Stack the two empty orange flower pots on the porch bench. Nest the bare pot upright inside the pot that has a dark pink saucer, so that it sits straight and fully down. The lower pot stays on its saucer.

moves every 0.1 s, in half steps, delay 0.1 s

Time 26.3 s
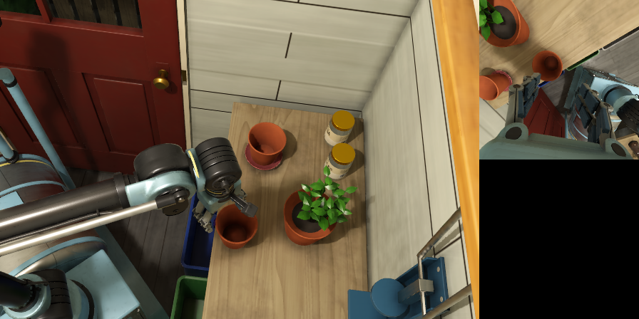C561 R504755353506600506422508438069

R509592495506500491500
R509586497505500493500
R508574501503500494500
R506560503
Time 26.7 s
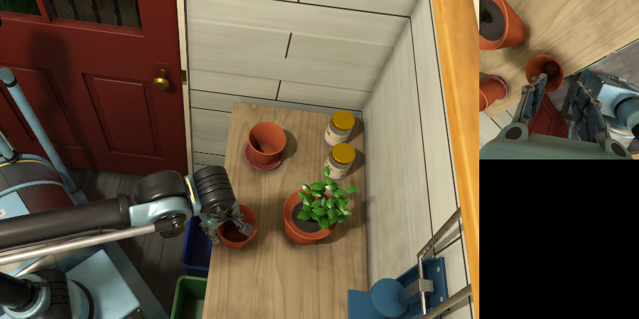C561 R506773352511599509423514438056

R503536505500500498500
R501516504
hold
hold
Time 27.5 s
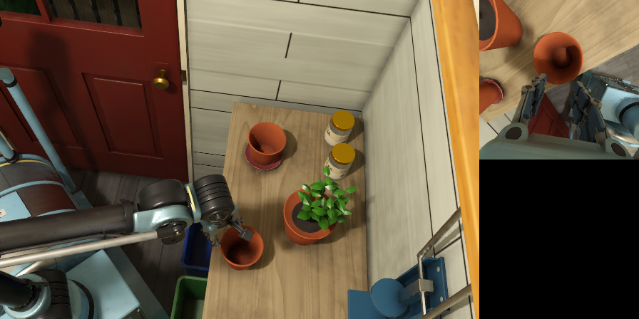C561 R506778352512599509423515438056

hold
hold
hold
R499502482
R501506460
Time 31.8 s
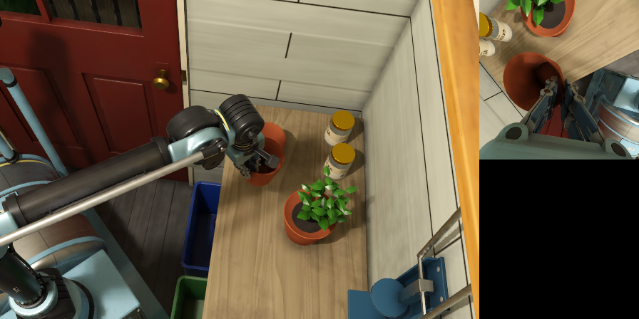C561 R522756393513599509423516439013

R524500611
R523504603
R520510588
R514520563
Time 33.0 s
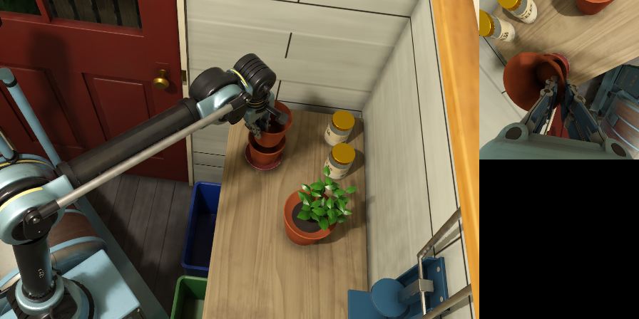C561 R528761421513599511423517439013

R499532506
R499542508498500500500
R499548504
R497544504
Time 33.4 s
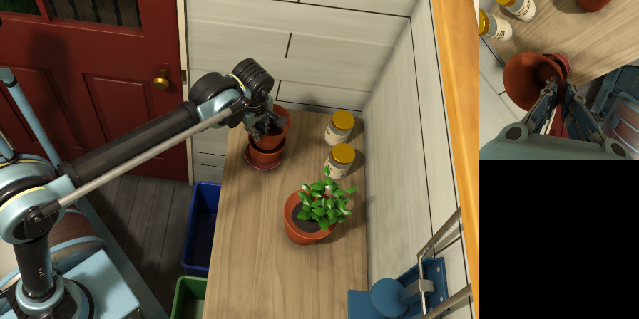C561 R528768422513599510423517439013

R498536502
R498528502
R500520502
R500514502
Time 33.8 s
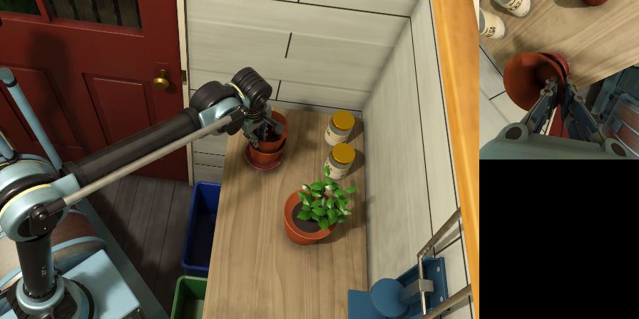C561 R528776422514599510423517439013

hold
R498502502
hold
hold
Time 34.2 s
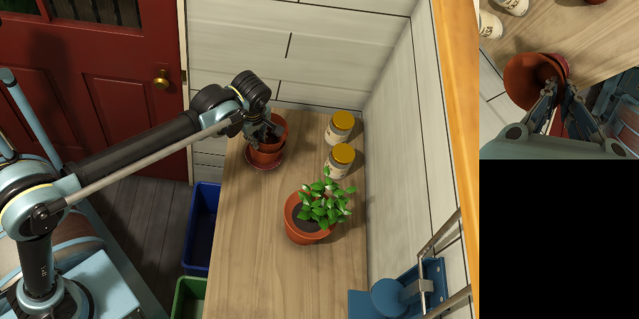C561 R528777422514599510423517439013

R498498502500500500500
hold
hold
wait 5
R498498502500500500516
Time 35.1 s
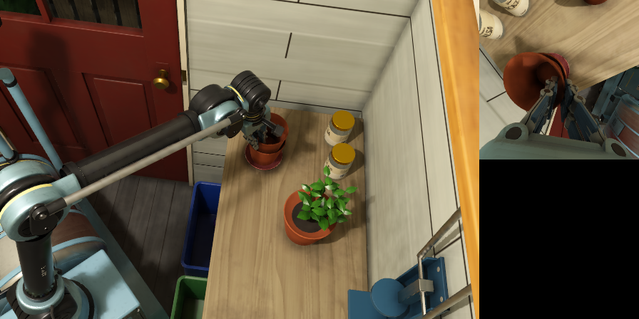C561 R528777422514599510423517439013

hold
hold
hold
R498496502500500500540
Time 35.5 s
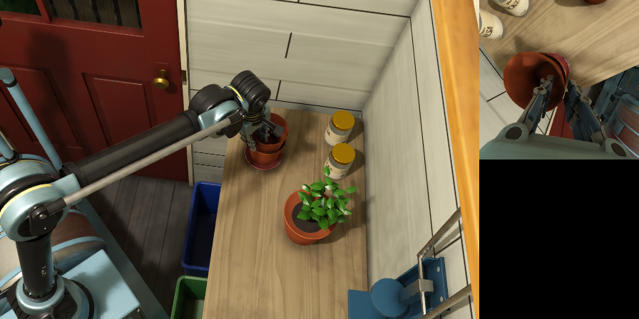C561 R528777422514599510423517439029

R496478499
R492454497500500502540
R489426494500500502540
R485408493500500500540
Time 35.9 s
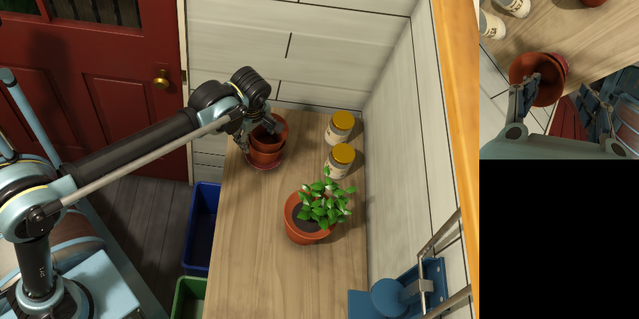C561 R527769421513599510423516439091

R481394491
R483394491
R485410493
R488434496
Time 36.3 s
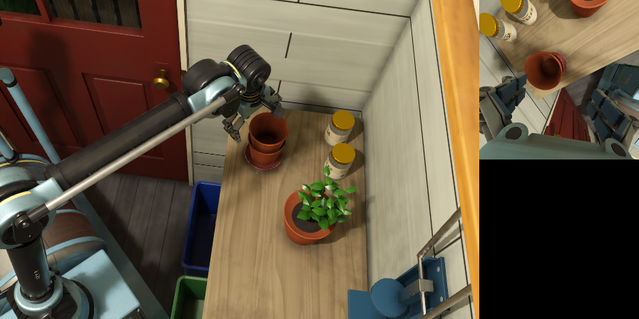C561 R524747419513599510423517439120

R492464499
hold
R500498502
hold
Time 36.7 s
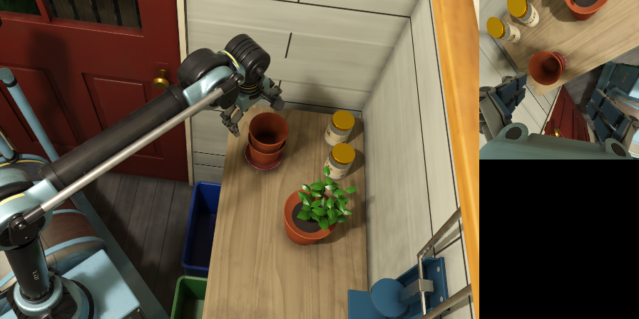C561 R524744419514599510423517439120

hold
hold
hold
hold
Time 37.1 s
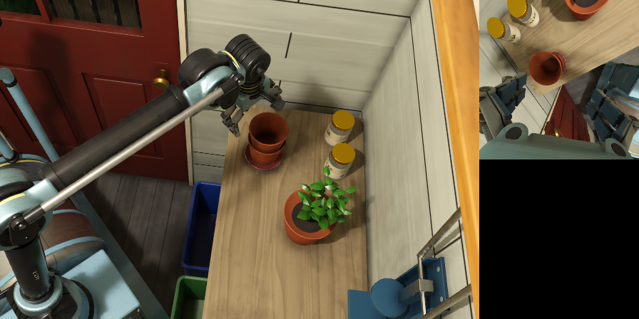C561 R524744419514599510423517439120

hold
hold
hold
hold
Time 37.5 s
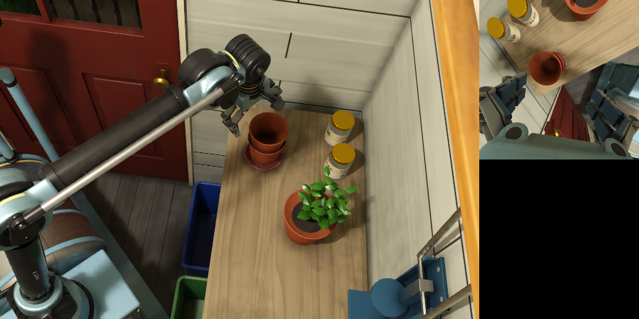C561 R524744419514599510423517439120

done
